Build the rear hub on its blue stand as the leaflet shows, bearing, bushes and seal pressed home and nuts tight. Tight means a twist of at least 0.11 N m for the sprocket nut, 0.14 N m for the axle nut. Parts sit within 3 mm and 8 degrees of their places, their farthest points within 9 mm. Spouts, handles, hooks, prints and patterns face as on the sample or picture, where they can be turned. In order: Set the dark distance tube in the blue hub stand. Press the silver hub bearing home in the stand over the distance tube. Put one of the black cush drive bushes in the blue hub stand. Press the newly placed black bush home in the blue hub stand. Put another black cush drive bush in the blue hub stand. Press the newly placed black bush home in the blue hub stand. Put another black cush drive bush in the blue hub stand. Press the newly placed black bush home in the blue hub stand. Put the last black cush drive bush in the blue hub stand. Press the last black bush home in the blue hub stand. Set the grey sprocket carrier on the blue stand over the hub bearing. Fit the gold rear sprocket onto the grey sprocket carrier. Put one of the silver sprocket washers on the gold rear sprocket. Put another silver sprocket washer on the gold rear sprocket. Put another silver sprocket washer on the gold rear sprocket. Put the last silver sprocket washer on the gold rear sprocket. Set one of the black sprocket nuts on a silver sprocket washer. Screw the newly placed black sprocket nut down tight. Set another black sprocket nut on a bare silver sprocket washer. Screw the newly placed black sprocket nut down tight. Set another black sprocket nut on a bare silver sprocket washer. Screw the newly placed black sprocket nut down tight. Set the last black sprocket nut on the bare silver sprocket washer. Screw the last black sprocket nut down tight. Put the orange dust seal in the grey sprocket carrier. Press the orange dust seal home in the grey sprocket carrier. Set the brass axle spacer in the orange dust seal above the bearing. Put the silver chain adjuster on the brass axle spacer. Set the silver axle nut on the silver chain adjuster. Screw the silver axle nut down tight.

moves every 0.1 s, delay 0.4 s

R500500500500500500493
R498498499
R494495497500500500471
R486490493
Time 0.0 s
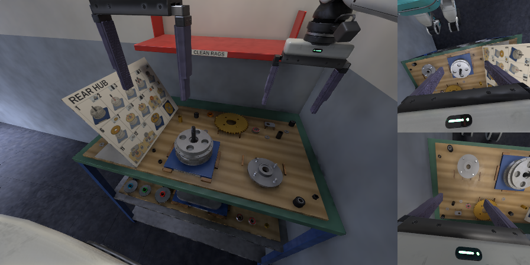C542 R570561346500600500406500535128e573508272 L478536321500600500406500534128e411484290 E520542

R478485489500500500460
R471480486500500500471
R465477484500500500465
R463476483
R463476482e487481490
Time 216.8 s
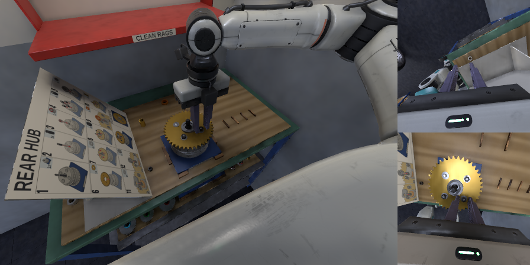C552 R503591325500600500580500560026e578523324 L394572267510599501485500599036e370525196 E476552

hold
hold
hold
R500500500500518500500
R500500500500537500500
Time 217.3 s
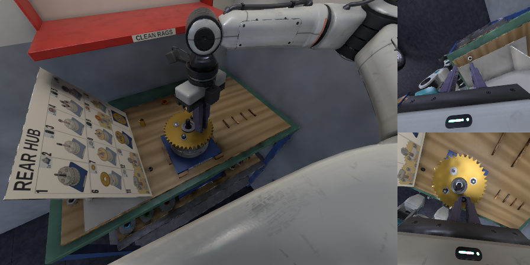C552 R503591325500600500570500571013e578523324 L394572267510599501485500599036e370525196 E476552

R500500500500547500500
R500500500500552500500e501494499
R500500500500554500500
R500500500500554500500
R500500500500554500500e498497500
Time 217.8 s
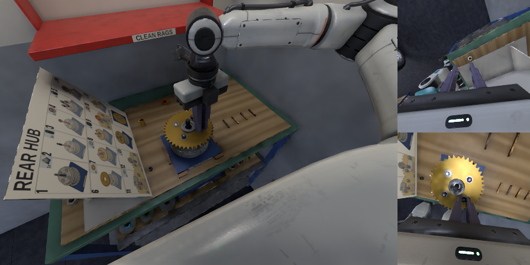C552 R503591325500600500587500549013e578523324 L394572267510599501485500599036e371525196 E476552

R500500500500554500500
R500500500500554500500e499494499
R500500500500554500500
R500500500500554500500
R500500500499554500500e499495499
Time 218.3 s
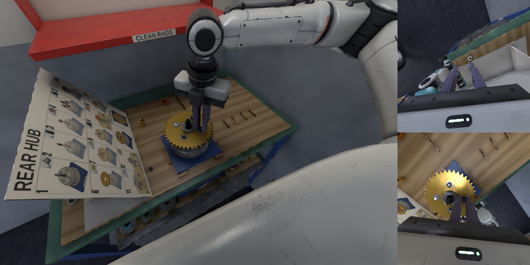C552 R503592325500600500587500451013e578521323 L394572267510599501485500599036e371525196 E476552

R500500500499554500500
R500500500500554500500
R500500500500554500500e500494499
R500500500500554500500
R500500500500555500500
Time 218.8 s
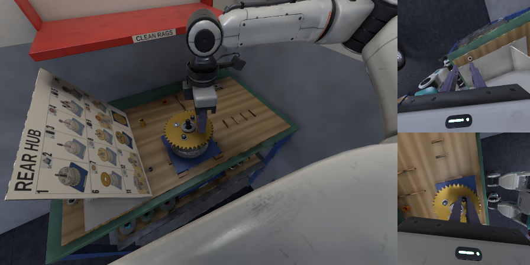C552 R503591325500600500492500400013e578518323 L394572267510599501485500599036e371525196 E476552

R500500500500555500500e500495499
R500500500500554500500
R500500500500554501500e500493498
R500500500500554501500
R500500500500554500500e500493498
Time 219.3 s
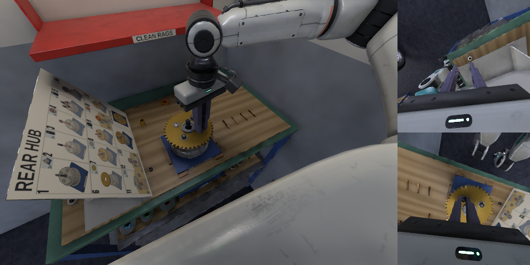C552 R503592325500600500410500457013e577515322 L394572267510599501485500599036e370525196 E476552

R500500500500554500500
R500500500500553500500
R500500500500549501500e500494498
R500500500500542501513
R500500500500525500500
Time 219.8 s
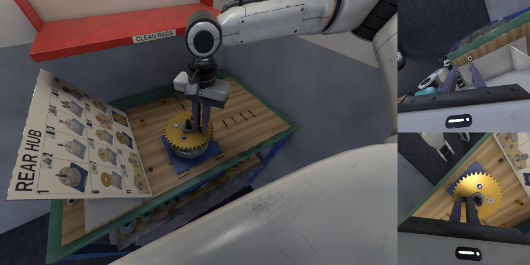C552 R503592325500600500417500556013e577512321 L394572267510599501485500599036e370525196 E476552

hold
hold
hold
hold
R500500500500497500500
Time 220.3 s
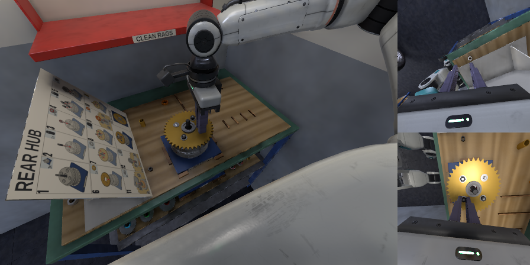C552 R503592325500600500474500597013e577510321 L394572267510599501485500599036e371525196 E476552

R500500500500482500500
R500500500500465500500e501501500
R500500500500454500500
R500500500500449500500
R500501500500446500500
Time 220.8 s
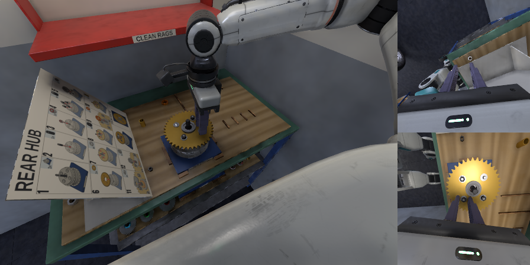C552 R503592325500600500468500595026e577511321 L394572267510599501485500599036e371525196 E476552

R500500500500446500500e502504501
R500500500500446500500
R500500500500446500500
R500500500500446500500e501504501
R500500500500446500500
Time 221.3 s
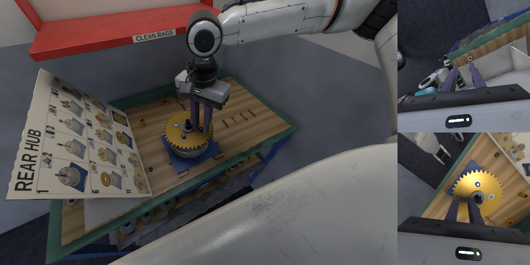C552 R503592325500600500409500541026e577513322 L394572267510599501485500599036e370525196 E476552

R500500500501446500500
R500500500501446500500
R500500500500446500500e499503501
R500500500500446499500
R500500500500445500500
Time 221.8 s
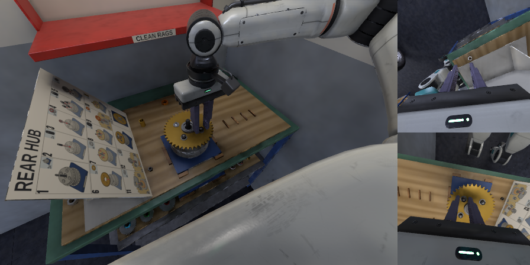C552 R503592325500600500425500434026e578517322 L394572267510599501485500599036e371525196 E476552

R500501500500445500500e500505501
R500500500501446500500
R500500500501446500500
R500500500500446500500e501502500
R500500500500446500500
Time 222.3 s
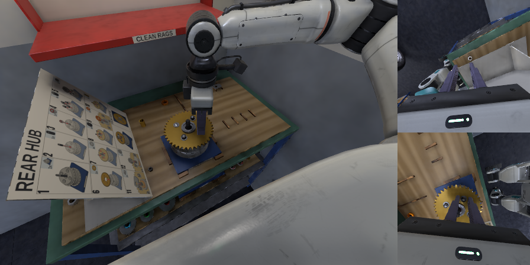C552 R503592325500600500509500400026e578519323 L394572267510599501485500599036e371525196 E476552

R500500500500446500500
R500500500500446500500e499504501
R500500500500446500500
R500500500500447500500
R500500500500451500500e501502500
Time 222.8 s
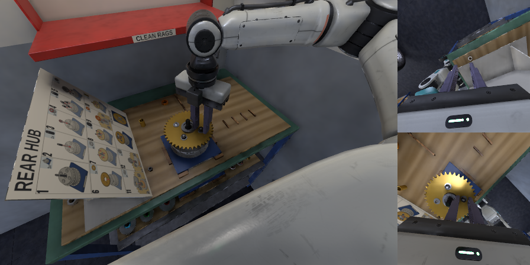C552 R503592325500600500591500458026e578521323 L394572267510599501485500599036e371525196 E476552

R500500500500459500500
R500500500500476500500
R500500500500492500500
hold
R500500500500500500474
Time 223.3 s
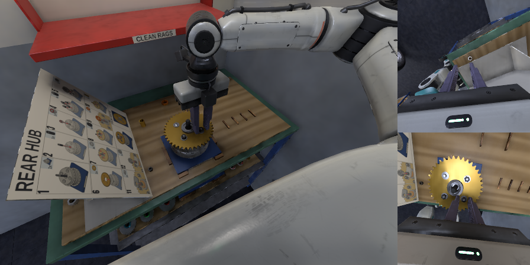C552 R503592325500600500580500560026e578523324 L394572267510599501485500599036e371525196 E476552

hold
hold
hold
hold
hold
hold
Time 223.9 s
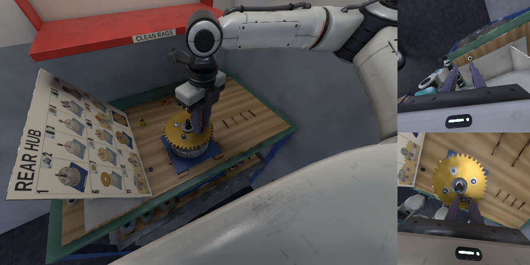C552 R503592325500600500570500571026e578524324 L394572267510599501485500599036e370525196 E476552

hold
R500500500500518500500
R500500500500537500500e502495499
R500500500500547500500
R500500500500551500500
R500500500500553500500
R500500500500554500500e500494499
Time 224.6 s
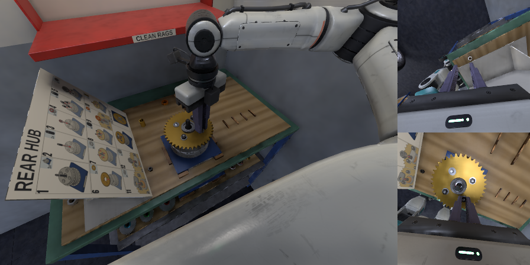C552 R503592325500600500583500556013e578523324 L394572267510599501485500599036e370525196 E476552

R500500500500555500500
R500500500500554500500
R500500500500554500500e501495499
R500500500500554500500
R500500500500554500500
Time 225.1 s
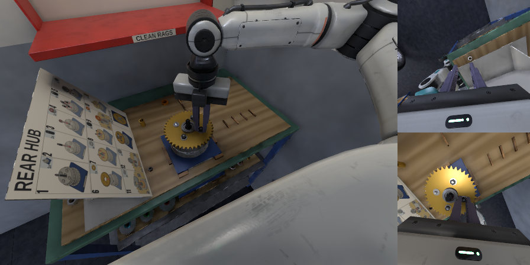C552 R503592325500600500592500461013e578521323 L394572267510599501485500599036e371525196 E476552

R500500500500554500500e499495499
R500500500500554500500
R500500500500555500500
R500500500500555500500e499494499
R500500500500554500500
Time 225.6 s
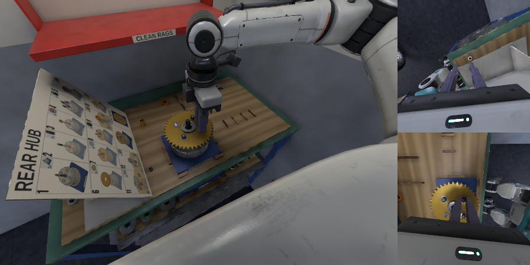C552 R503592325500600500523500403013e578519323 L394572267510599501485500599036e370525196 E476552

R500500500500554500500
R500500500500554500500e499494499
R500500500500554500500
R500500500500554500500e501493498
R500500500500554500500
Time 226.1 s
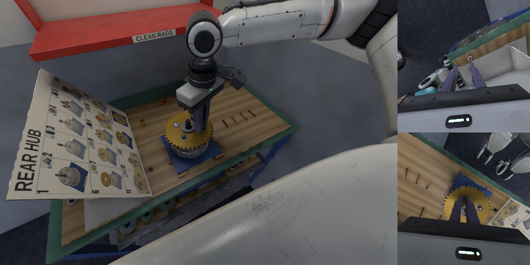C552 R503592325500600500421500439013e578516322 L394572267510599501485500599036e371525196 E476552

R500500500500554500500
R500500500500554501500e500493498
R500500500500554501500
R500500500500549500500
R500500500500541500513
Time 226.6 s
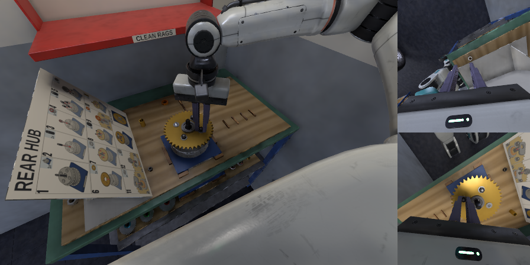C552 R503592325500600500407500538013e577513322 L394572267510599501485500599036e370525196 E476552

R500500500500525500500
Re499496499
hold
R500500500500497500500
R500500500500486500500
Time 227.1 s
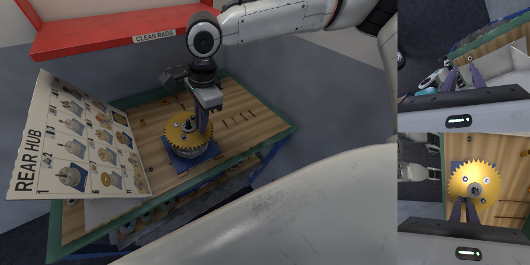C552 R503592325500600500467500594013e577511321 L394572267510599501485500599036e370525196 E476552

R500500500500473500500
R500500500500460500500
R500500500500451500500e501505501
R500500500500447500500
R500500500500447500500
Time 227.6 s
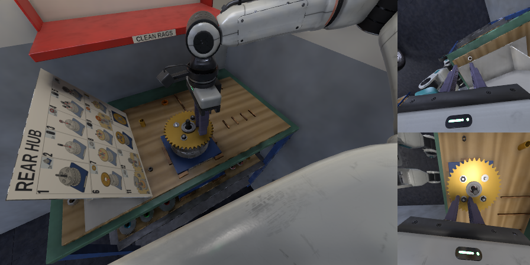C552 R503592325500600500460500592026e577511321 L394572267510599501485500599036e371525196 E476552

R500500500500447500500e501505501
R500500500500447500500
R500500500500447500500
R500500500500446500500e500504501
R500500500500446500500
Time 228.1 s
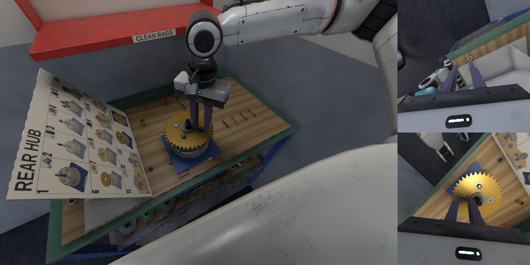C552 R503592325500600500402500520026e578514322 L394572267510599501485500599036e370525196 E476552

R500500500500447500500
R500500500500447500500e500503501
R500500500501447500500
R500500500501447500500
R500500500500447500500
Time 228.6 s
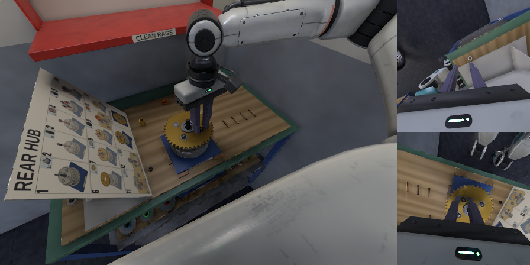C552 R503592325500600500432500426026e578517323 L394572267510599501485500599036e371525196 E476552

R500500500500447500500e500501500
R500500500501446500500
R500499500501446500500
R500500500500448500500
R500501500500456500500e500501500
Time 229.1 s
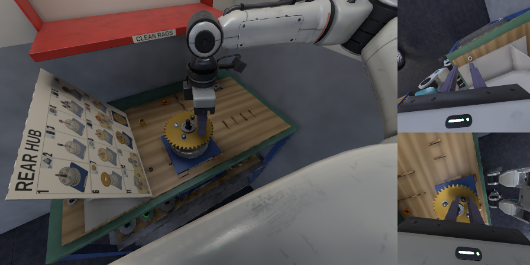C552 R503592325500600500517500402026e578520323 L394572267510599501485500599036e371525196 E476552

R500500500500467500500
R500499500500481500500
hold
hold
R500500500500500500474
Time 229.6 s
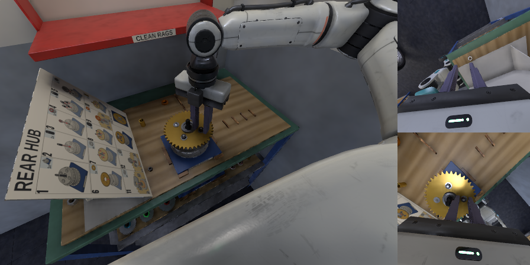C552 R503592325500600500593500464026e578521323 L394572267510599501485500599036e371525196 E476552

hold
hold
hold
hold
hold
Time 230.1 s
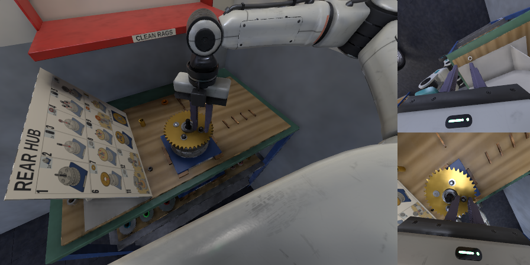C552 R503591325500600500597500475026e578521323 L394572267510599501485500599036e371525196 E476552

R500500500500516500500
R500500500500534500500
R500500500500545500500
R500500500500550500500e499493499
R500500500500553500500
R500500500500554500500
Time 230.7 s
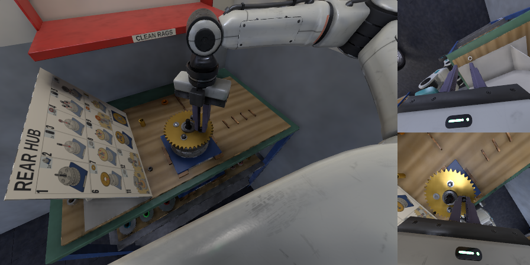C552 R503591325500600500587500451013e578521323 L394572267510599501485500599036e370525196 E476552

R500500500500554500500
R500500500500554500500e499494499
R500500500500554500500
R500500500500555500500
R500500500500555500500e500495499
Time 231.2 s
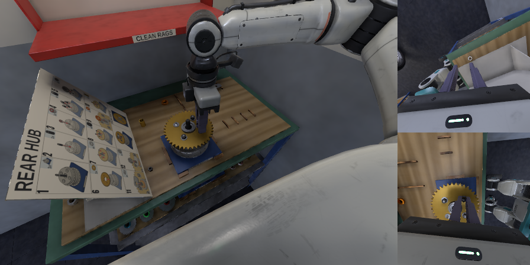C552 R503592325500600500516500401013e578519323 L394572267510599501485500599036e371525196 E476552

R500500500500554500500
R500500500500554500500e500495499
R500500500500553500500
R500500500500547500500e501493498
R500500500500538501500
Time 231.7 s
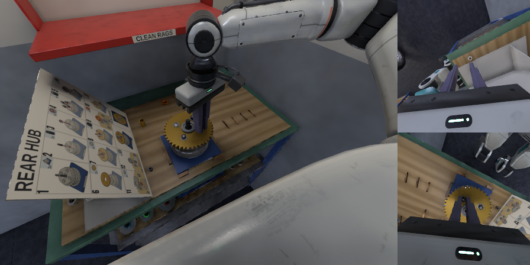C552 R503592325500600500416500445013e578516323 L394572267510599501485500599036e371525196 E476552

R500500500500522500500
hold
hold
R500500500500510500500
R500500500500521500500
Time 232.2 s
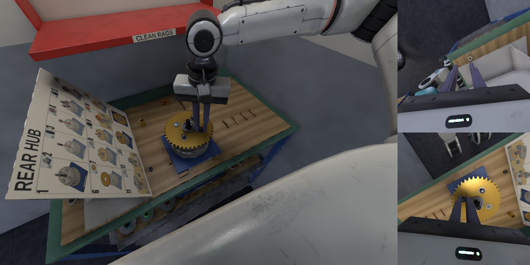C552 R503592325500600500402500519013e577514322 L394572267510599501485500599036e370525196 E476552

R500500500500524500500
R500500500500523500500
R500500500500514500500e500496499
hold
hold
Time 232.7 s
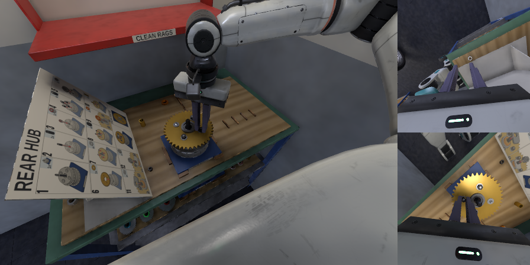C552 R503592325500600500410500543013e577513322 L394572267510599501485500599036e371525196 E476552

R500500500500511500500
R500500500500521500500
R500500500500524501500
R500500500500523501500
R500500500500514500500
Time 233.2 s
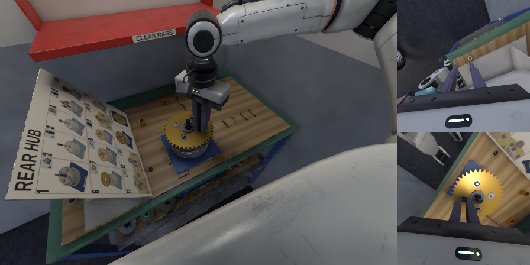C552 R503592325500600500420500560013e577512322 L394572267510599501485500599036e371525196 E476552

R500500500500505500500
hold
hold
R500500500500513500500e499495499
R500500500500523500500
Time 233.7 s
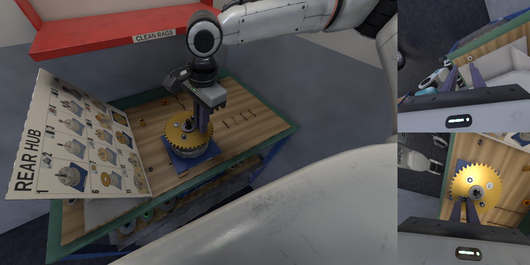C552 R503592325500600500442500582013e577512321 L394572267510599501485500599036e371525196 E476552

R500500500500517500500
hold
hold
R500500500500501500510
R500500500500500500508
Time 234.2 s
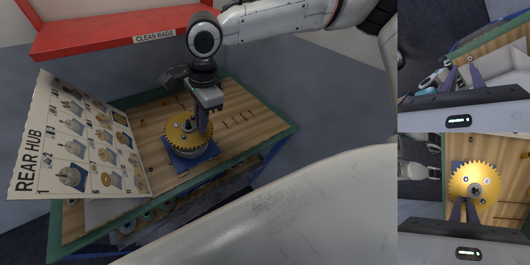C552 R503592325500600500460500592013e577511321 L394572267510599501485500599036e371525196 E476552

hold
hold
hold
hold
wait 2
R500493500
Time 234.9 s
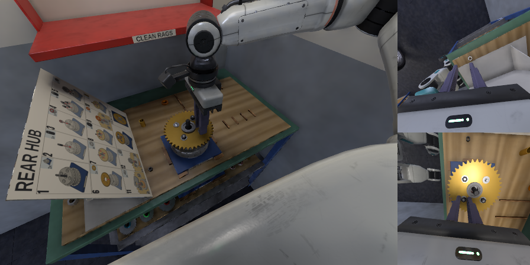C552 R503592325500600500462500593021e577511321 L394572267510599501485500599036e370525196 E476552

R500485500
R497477498500494500500
R493473496500486500500
R488479494500477500500
R485488493500469500500e485495501
R483496492500465500500e483498502
R483499492500464500500e482502504
